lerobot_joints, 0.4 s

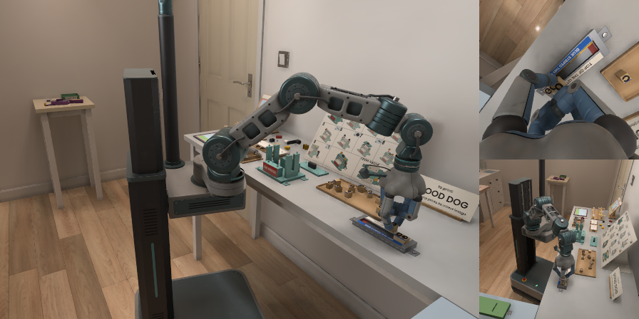R joints 89 -56 40 71 0 69 -48, 462 -427 57, 0 0 -100, 96 27 0, 18, tips 0 -18 157, -23 0 94, 0 18 158, 16 0 122. Torso joints 498. Base. Camera -178 -1048 528, 28 89 -36, 96 -29 2
{"j1.pos": 89.4, "j2.pos": -56.2, "j3.pos": 40.1, "j4.pos": 70.7, "j5.pos": -0.3, "j6.pos": 69.0, "j7.pos": -48.4, "grip.pos": 11, "thumb_x.pos": 0.0, "thumb_y.pos": -18.2, "thumb_z.pos": 156.9, "index_x.pos": -22.5, "index_y.pos": 0.0, "index_z.pos": 94.2, "middle_x.pos": 0.0, "middle_y.pos": 18.3, "middle_z.pos": 157.6, "ring_x.pos": 16.4, "ring_y.pos": 0.0, "ring_z.pos": 121.7, "t1.pos": 497.9, "forward.pos": 0.0, "left.pos": 0.0, "turn_left.pos": 0.0}

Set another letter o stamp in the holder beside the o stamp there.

{"j1.pos": 89.5, "j2.pos": -56.3, "j3.pos": 41.2, "j4.pos": 71.5, "j5.pos": -0.3, "j6.pos": 67.2, "j7.pos": -48.5, "grip.pos": 2, "thumb_x.pos": 0.0, "thumb_y.pos": -13.2, "thumb_z.pos": 155.1, "index_x.pos": -23.4, "index_y.pos": 0.0, "index_z.pos": 98.3, "middle_x.pos": 0.0, "middle_y.pos": 9.9, "middle_z.pos": 153.6, "ring_x.pos": 24.8, "ring_y.pos": 0.0, "ring_z.pos": 105.8, "t1.pos": 497.9, "forward.pos": 0.2, "left.pos": 0.0, "turn_left.pos": 0.0}
